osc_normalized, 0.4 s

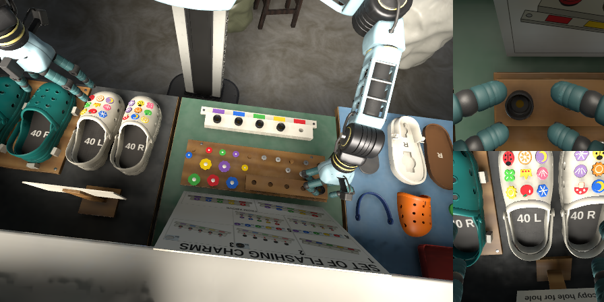R 466 -210 239, 0 0 -100, 0 100 0, 112, tips 19 -66 131, 19 66 131, -19 66 131, -19 -66 131. L 557 482 47, 33 1 -95, 4 -100 0, 29, tips 19 23 109, 19 -22 109, -19 -23 109, -19 23 109. Base. Camera 735 189 710, -36 1 -93, -15 99 6

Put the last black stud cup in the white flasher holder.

[-0.002, 0.000, 0.001, 0.000, 0.000, 0.000, -1.00, 0.000, 0.000, 0.000, 0.000, 0.000, 0.000, 0.000, 0.000, 0.000, 0.000, 0.000, 0.000, 0.030, 0.019, -0.005, 0.000, 0.000, 0.000, 0.49, 0.000, 0.000, 0.000, 0.000, 0.000, 0.000, 0.000, 0.000, 0.000, 0.000, 0.000, 0.000, 0.000, 0.000, 0.000]
